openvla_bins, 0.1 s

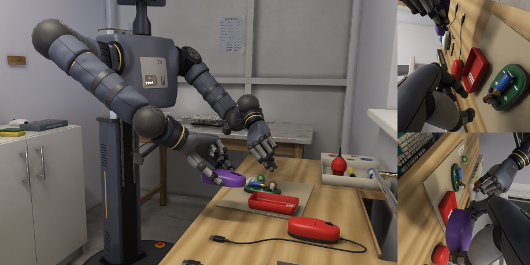R 60 107 821, 69 70 -20, 42 -16 89, 50, tips 14 13 125, 23 79 125, 6 78 125, -10 43 55, -22 42 51. L 210 97 993, 55 83 -13, 42 -14 89, 9, tips 15 -29 124, 15 -64 125, 6 -44 75, -10 -40 66, -22 -39 59. Base. Camera 358, 1 -98 -18

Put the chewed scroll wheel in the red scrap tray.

128 128 128 128 128 128 94 128 128 128 128 128 128 128 128 128 128 128 128 128 128 128 127 131 128 127 128 124 26 128 128 128 128 128 128 128 128 128 128 128 128 128 128 128 128 128 128
